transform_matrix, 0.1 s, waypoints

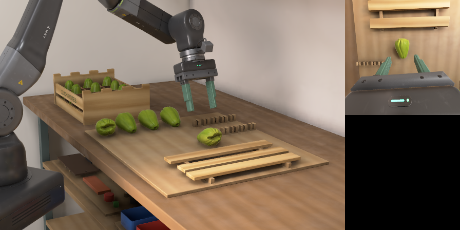R 415 -410 111, -21 -29 -93, -82 57 1, 64. Camera -1004 -939 505, 88 38 -27, 40 -92 1
matrix: -0.527 -0.824 -0.209 0.415 -0.771 0.567 -0.291 -0.410 0.359 0.008 -0.933 0.111; gripper: 0.064

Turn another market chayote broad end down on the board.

matrix: -0.525 -0.825 -0.211 0.413 -0.766 0.566 -0.304 -0.412 0.370 0.002 -0.929 0.102
